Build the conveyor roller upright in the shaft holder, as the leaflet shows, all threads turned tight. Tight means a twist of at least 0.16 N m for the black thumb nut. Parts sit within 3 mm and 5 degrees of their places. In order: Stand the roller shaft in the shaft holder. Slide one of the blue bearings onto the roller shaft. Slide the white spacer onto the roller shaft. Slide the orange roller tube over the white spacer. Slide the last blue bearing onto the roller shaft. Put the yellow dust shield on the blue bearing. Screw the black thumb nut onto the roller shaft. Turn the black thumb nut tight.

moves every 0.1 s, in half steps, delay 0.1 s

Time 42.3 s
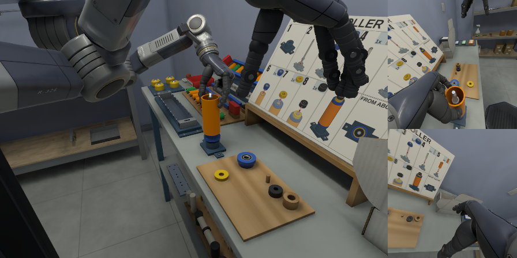C529 R528522321500600499600500499096t515488623i521606624m504606625r487607622l472604602e454519352 L508561405472588463421501562030t515486624i515426625m507455563r490458556l478459552e433546451

L498512500t500496500i500504500l500499500
Lt500501500i500499500r500501500l500500501
Lt500502500i500498500r500501500l500500501
Lt500503500i501497500
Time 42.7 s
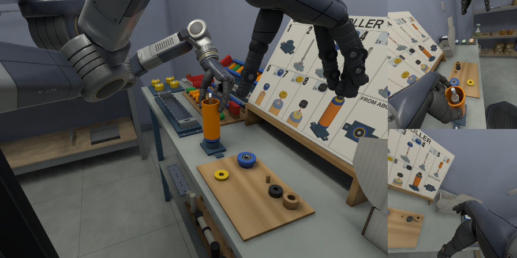C529 R528521321500600499600500499096t515488623i521606624m504606625r487607622l472604602e454519352 L508563405472588463421501562034t515488624i515423625m507455563r490459556l478459552e432547451

Lt500504500i500496500
Lt500505500i500492500m500501505r500501504l501502503
Lt500502500m500500506l501501503
Lm500500506r500501507l501502503
Lm500500506l501502503
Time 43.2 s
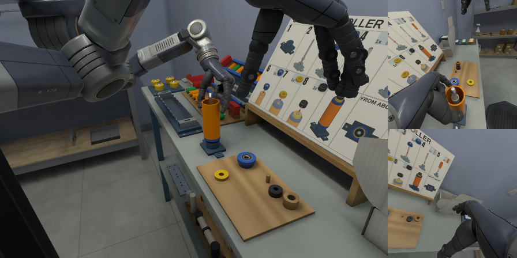C529 R528521321500600499600500499096t515488623i521606624m504606625r487607622l472604602e454519352 L508563405472588463421501562041t515492624i515416625m507456568r490460560l478460555e432547451

Lr500500504l501501503
Lm499500503
Lm499500503r500500502l500500501
Lr500500501l500500501
Lm500500503l500500501
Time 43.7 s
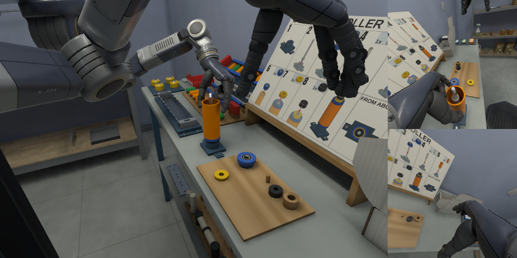C529 R528521321500600499600500499096t515488623i521606624m504606625r487607622l472604602e454519352 L508563405472588463421501561040t515492624i515416625m506457573r490460566l479462559e432547451

L500502500m500500503
L509510513m500499503
L524520527500502502500m500499503
L542536531500510500500m500499500
L555548526500518500500m500500499e562482501
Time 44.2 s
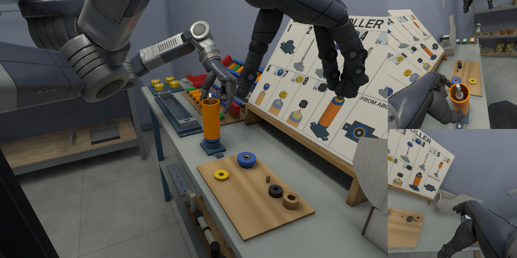C529 R528521321500600499600500499096t515488623i521606624m504606625r487607622l472604602e454519352 L512566409471588463422500563041t515492624i515416625m506456576r490460566l478461559e437546451

L561540496502516500500
L558526459
L543520426
L527520406500494500500m500500499e528516478
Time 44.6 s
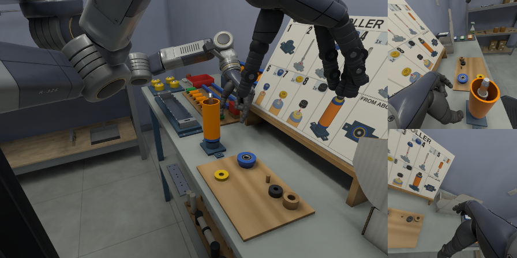C529 R528522321500600499600500499096t515488623i521606624m504606625r487607622l472604602e454519352 L525574406467588466428500570041t515492624i515416625m506456575r490460566l478461559e450545448

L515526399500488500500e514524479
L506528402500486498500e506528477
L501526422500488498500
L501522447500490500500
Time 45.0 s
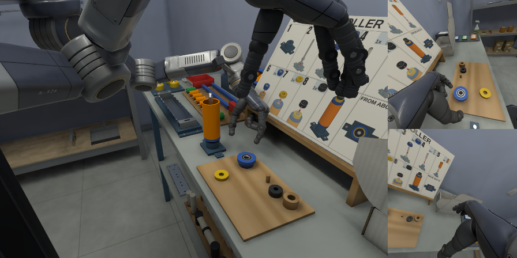C529 R528521321500600499600500499096t515488623i521606624m504606625r487607622l472604602e454519352 L528581383470588464422499563041t515492624i515415625m506456574r490460566l478461559e452550443

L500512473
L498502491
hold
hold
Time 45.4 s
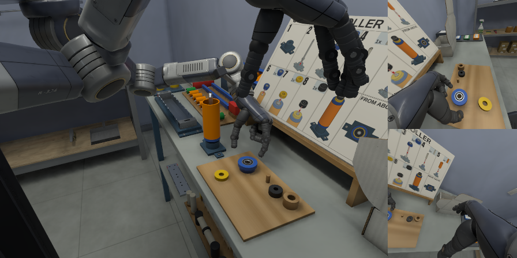C529 R528521321500600499600500499096t515488623i521606624m504606625r487607622l472604602e454519352 L529583380471588463421499561041t515492624i515415625m506456574r490460566l478461559e452552442

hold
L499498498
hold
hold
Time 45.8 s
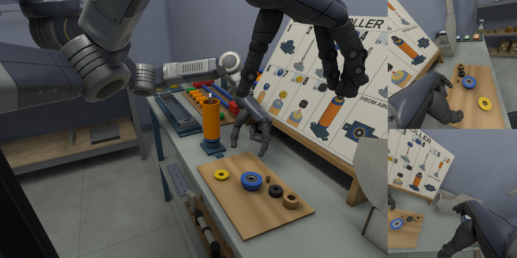C529 R528521321500600499600500499096t515488623i521606624m504606625r487607622l472604602e454519352 L529583380471588463421499561041t515492624i515415625m506456574r490460566l478461559e452552442

L500496494500506500500
L501492486500514500500
L502490476500524498500
L500492465500532498500
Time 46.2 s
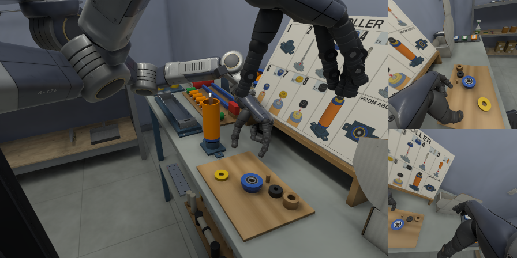C529 R528521321500600499600500499096t515488623i521606624m504606625r487607622l472604602e454519352 L529582378468588465426500567041t515492624i515415625m506456574r490460566l478461559e457550441

L498496456500534500500
L498498450500534500500
L495504445500534500500e554480472
L493506445500532500500
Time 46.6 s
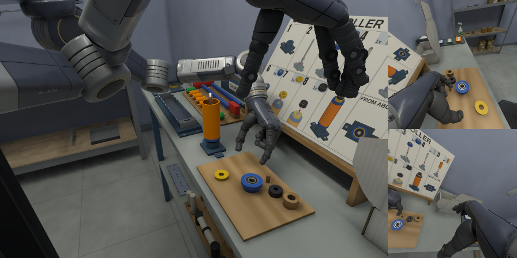C529 R528522321500600499600500499096t515488623i521606624m504606625r487607622l472604602e454519352 L529582369460588475446500584041t515492624i515415625m506456574r490460566l478461559e469546436

L493506453500526500500
L494504466500518500500
L496502483500508500500
L497498495500502498500
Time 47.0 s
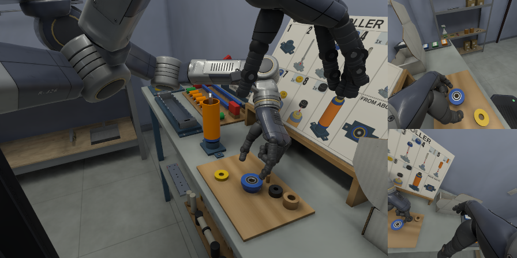C529 R528522321500600499600500499096t515488623i521606624m504606625r487607622l472604602e454519352 L528583360456588482462500592041t515492624i515415625m506456574r490460566l478461559e475545430

hold
L498498500500500500500
L499500498
hold
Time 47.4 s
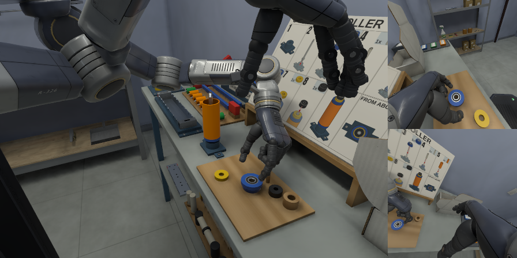C529 R528521321500600499600500499096t515488623i521606624m504606625r487607622l472604602e454519352 L528583360456588482462500592041t515492624i515415625m506456574r490460566l478461559e475545430

hold
hold
L496512484
L496526474t500496500i500504500
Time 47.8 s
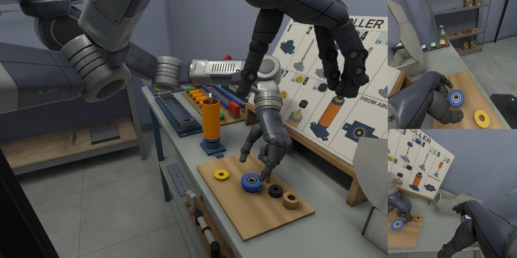C529 R528521321500600499600500499096t515488623i521606624m504606625r487607622l472604602e454519352 L528584359456588482462500592041t515492624i515415625m506456574r490460566l478461559e475545430

L497532481i500505500
L498530493t500496500i500505500
L497518497t500496500i500505500
L494512499i500505500
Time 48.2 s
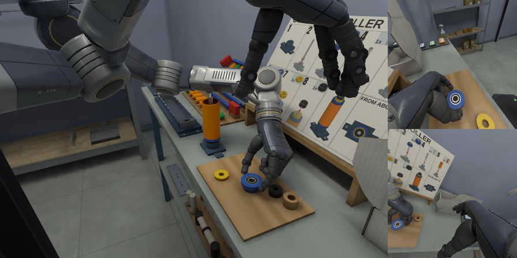C529 R528521321500600500600500499096t515488623i521606624m504606625r487607622l472604602e454519352 L528589357457589482462500592033t515487624i515421625m506456574r490460566l478461559e475547428

L496510499500500502500t500497500i500505500
Lt500496500i500505500
L498510501t500498500i500503500
Lt501491499i501509499m500500498r500500498l500499499
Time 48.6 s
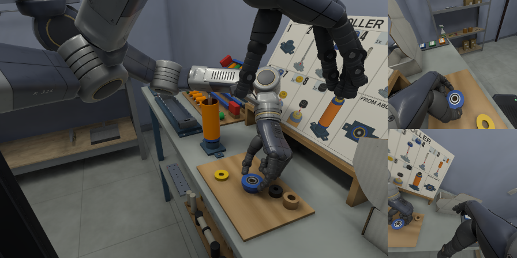C529 R528522320500600500600500499096t515488623i521606624m504606625r487607622l472604602e454519352 L528589356458589482462501592029t515485625i515425626m506456573r490460565l478461559e475547428

L496508501t501485498i502515497m500500497r500500497l501499498
L493490504500498502500t501483497i502517496m500500497r500500497l501499497
L489466512500494502500t501481497i502519496m500500497r500500497e490490522
L486434525500486502500i502518496m500500497r500500497l501500498e480482538
L478410538500482500500t501486497i501512497m500500497r500500497l500500498e470480548
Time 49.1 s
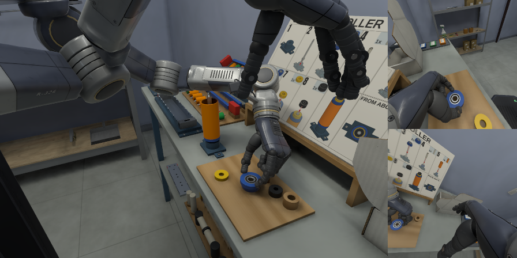C529 R529522321500600499600500499096t515488623i521606624m504606625r487607622l472604602e454519352 L527582360457588479457500590004t516468622i517442622m506456569r490460562l479460556e472546433

L472406547500480500500t500492498i500507498m500500497r500500497l500500498e463480549
L478428540500482500500t499506503i498492504m500500506r500500505l500501505e470482538
L491466518t498506504i498492505
Lt499503503i499495503
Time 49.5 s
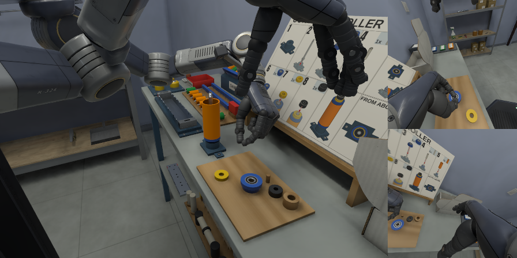C529 R528521321500600499600500499096t515488623i521606624m504606625r487607622l472604602e454519352 L522567367461589474446501584002t516466623i516441624m506457571r490460563l479461557e466542441

Lt500496501i500503501
Lt500493500i500505500
Lt500494500i501506500
L496498499t500494500i501506500
